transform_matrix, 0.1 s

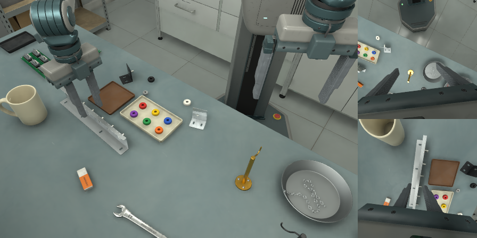R 546 -577 74, 4 6 -100, -81 59 0, 42. L 596 -87 220, 0 0 -100, 0 100 0, 128. Camera 1027 -280 617, -65 -7 -76, -10 99 0
right matrix: -0.587 -0.808 0.044 0.546 -0.806 0.589 0.061 -0.577 -0.075 0.000 -0.997 0.074; gripper: 0.042
left matrix: -1.000 -0.002 -0.002 0.596 -0.002 1.000 0.002 -0.087 0.002 0.002 -1.000 0.220; gripper: 0.128

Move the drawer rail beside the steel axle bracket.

right matrix: -0.585 -0.809 0.055 0.540 -0.807 0.587 0.067 -0.585 -0.086 -0.005 -0.996 0.049
left matrix: -1.000 -0.002 -0.001 0.597 -0.002 1.000 0.001 -0.086 0.001 0.001 -1.000 0.220
